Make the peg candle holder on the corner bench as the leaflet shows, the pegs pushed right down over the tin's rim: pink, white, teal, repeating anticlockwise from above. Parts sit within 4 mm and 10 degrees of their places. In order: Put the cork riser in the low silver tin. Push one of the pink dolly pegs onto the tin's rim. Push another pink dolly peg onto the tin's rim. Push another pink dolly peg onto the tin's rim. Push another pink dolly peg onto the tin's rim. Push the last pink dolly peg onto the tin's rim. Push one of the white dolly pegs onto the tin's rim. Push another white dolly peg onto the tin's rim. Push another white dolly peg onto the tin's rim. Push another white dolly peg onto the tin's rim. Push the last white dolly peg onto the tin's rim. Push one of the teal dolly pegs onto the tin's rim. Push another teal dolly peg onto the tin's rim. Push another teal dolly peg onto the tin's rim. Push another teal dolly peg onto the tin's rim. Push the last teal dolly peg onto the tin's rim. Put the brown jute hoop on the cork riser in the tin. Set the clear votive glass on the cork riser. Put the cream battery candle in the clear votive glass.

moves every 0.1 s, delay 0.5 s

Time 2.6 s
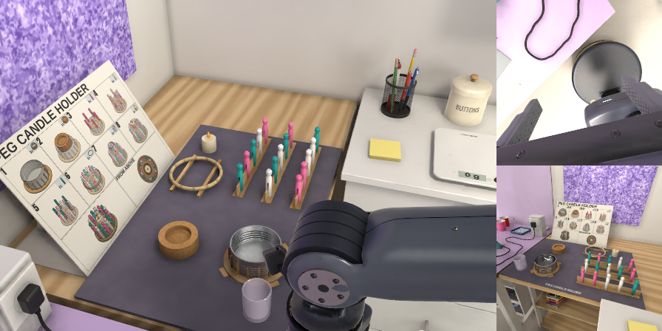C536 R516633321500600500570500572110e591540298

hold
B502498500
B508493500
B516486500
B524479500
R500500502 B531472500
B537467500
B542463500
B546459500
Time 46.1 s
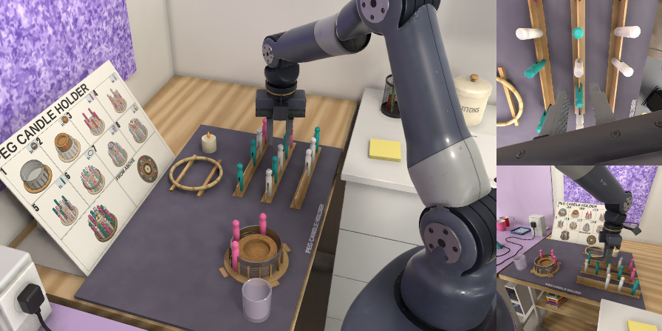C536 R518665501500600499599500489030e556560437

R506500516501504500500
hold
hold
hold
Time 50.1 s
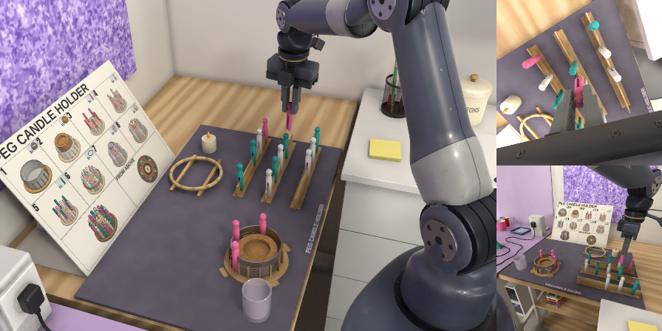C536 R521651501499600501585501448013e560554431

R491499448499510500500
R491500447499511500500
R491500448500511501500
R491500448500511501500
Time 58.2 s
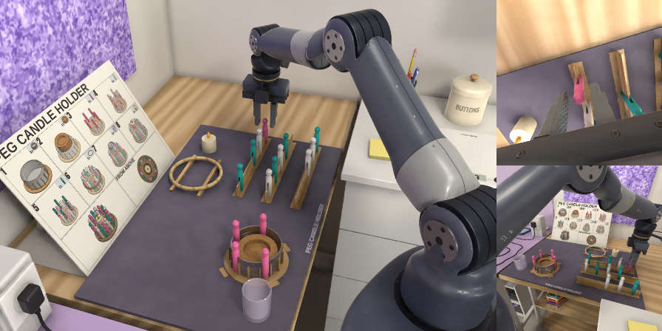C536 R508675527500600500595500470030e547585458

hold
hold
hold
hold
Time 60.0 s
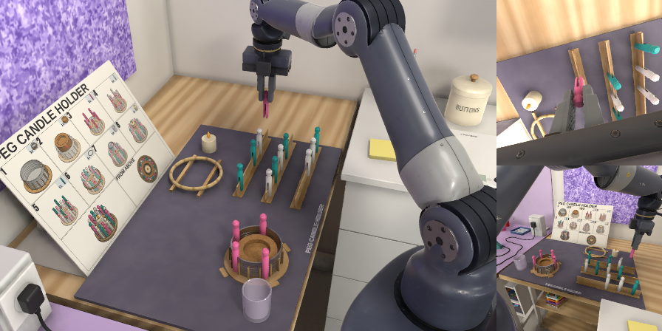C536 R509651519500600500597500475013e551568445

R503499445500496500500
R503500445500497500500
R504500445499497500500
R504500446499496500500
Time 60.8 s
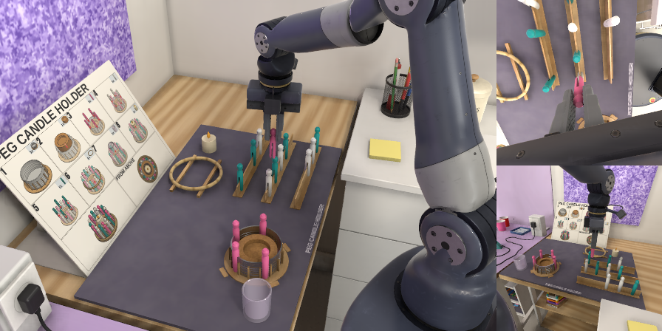C536 R512651472500600501599500486013e561547414

R503499446500496500500
R503505452499496500500
R503517462499496500500
R501523477499497500500
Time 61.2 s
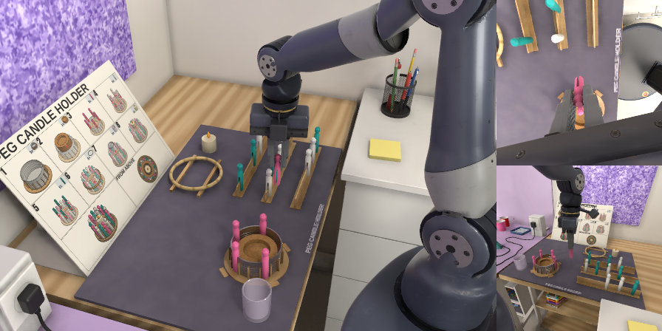C536 R514651445500600500600500493013e568542401

R500522491499498500500
R500516498
R500507500500499501500
hold
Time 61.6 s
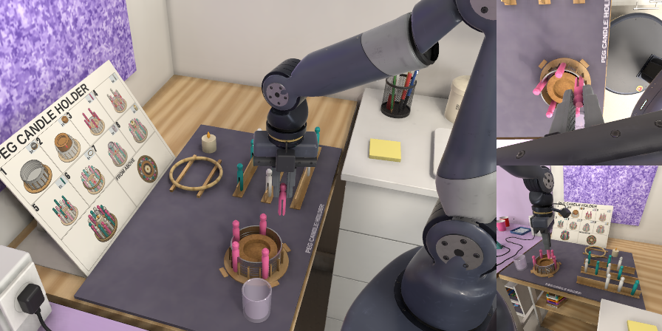C536 R515653426500600501600500498013e573541394

hold
hold
R500502502
R500505503
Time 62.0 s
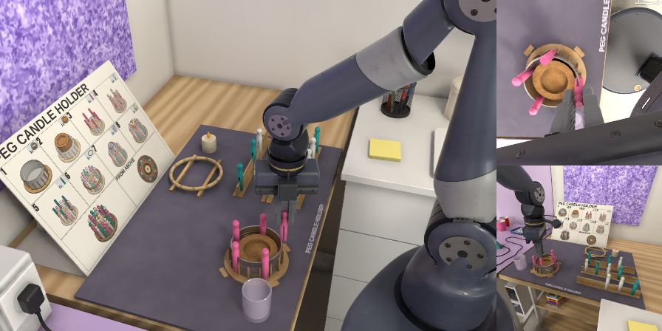C536 R515661422500600500600500501013e569542396

R500507503
R500508501
R500512500
R500516500
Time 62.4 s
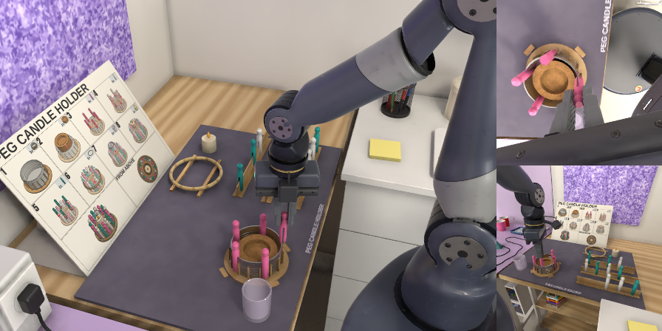C536 R515662422499600500600501502013e569542396

R500520501
R500521501
R501516500
R501510500
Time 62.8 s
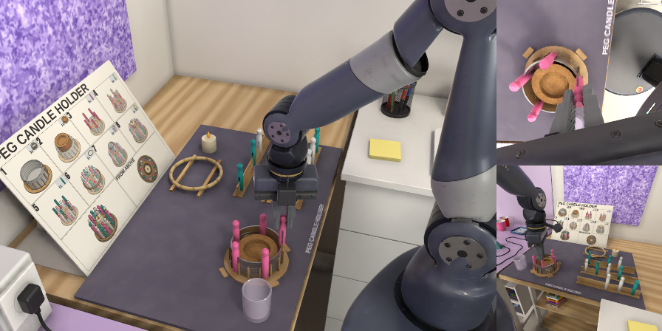C536 R515666422500600500600500501013e565542398

hold
hold
R501504500500500500515
R501504500500500500511
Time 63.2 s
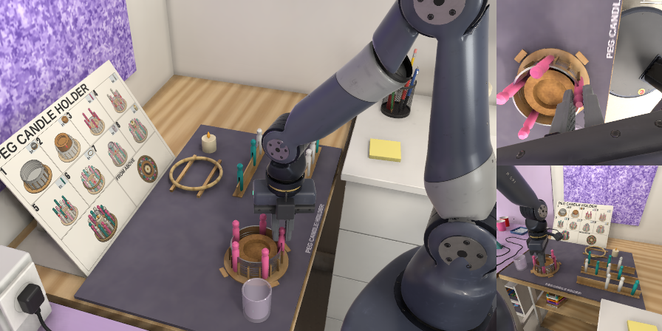C536 R515674423500600500600500501013e558545401

hold
hold
R501497500
R501492500
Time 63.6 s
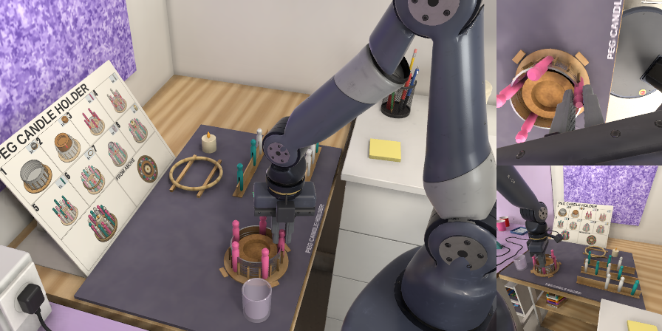C536 R515675423499600500600501501018e558545402

R500484501
R500474506500502500500
R500469514500504500506
R498478529500506500500
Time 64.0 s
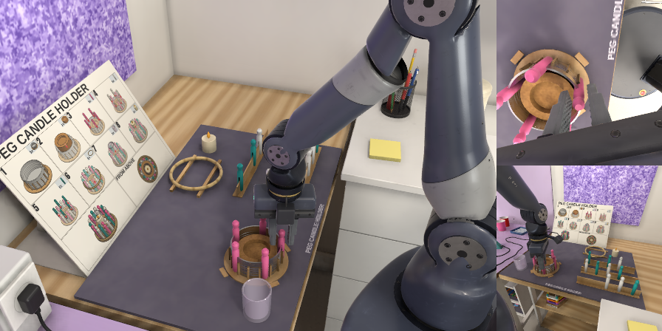C536 R515675423499600500600501502024e557545402

R497492543500508499500
R496500550500509499500
R496501551500508500500
R496502551500508500500
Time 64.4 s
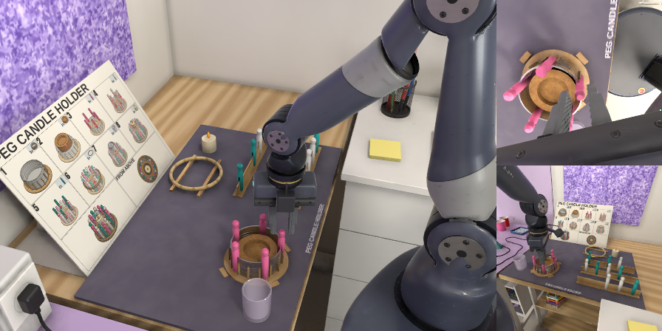C536 R515665425499600500600501499027e565543399

R496503550501509500500
R497504549501509500500
R497504545501508500500
R498504534500506500500
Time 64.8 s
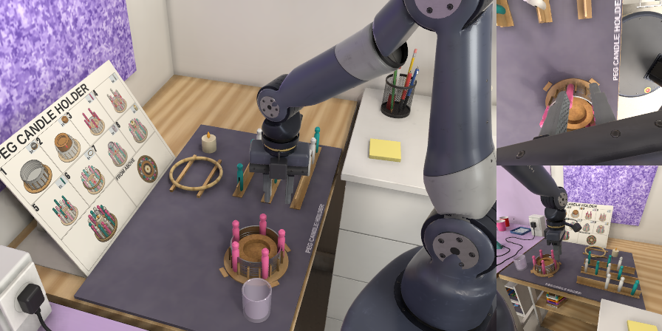C536 R513663446500600499599500486030e561545407

R499502521500504500500
R500500510501502500500
hold
R500500499
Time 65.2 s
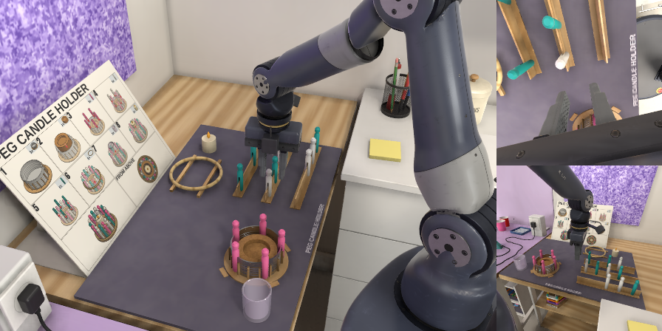C536 R510665468500600500596500473030e555551420

hold
hold
hold
hold
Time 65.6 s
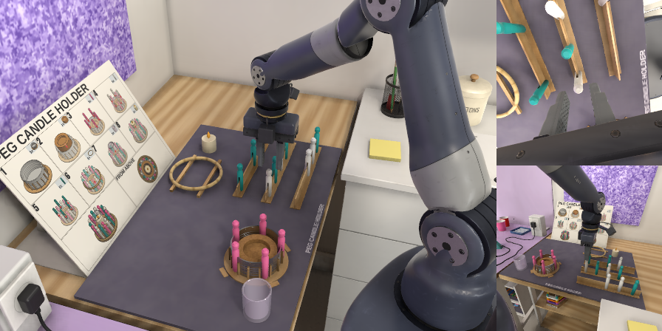C536 R510666472500600500595500470030e554553423

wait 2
R501507500
R501515500
R500520500
R500519500
R501513500
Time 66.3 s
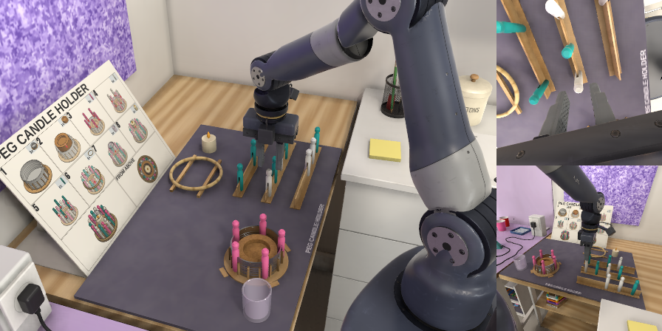C536 R510666472500600500595500470030e554553423

R501506500
hold
hold
R501499499500500501480
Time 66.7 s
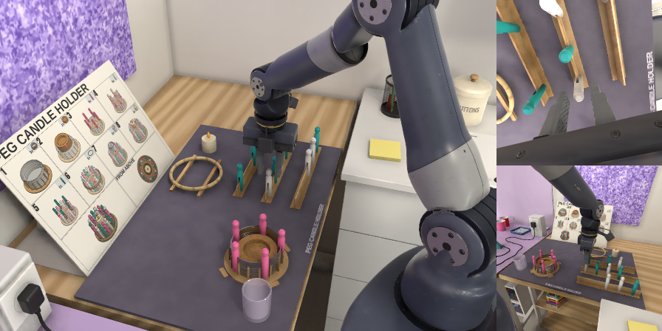C536 R510674472500600500595500470030e551555426

hold
hold
hold
hold
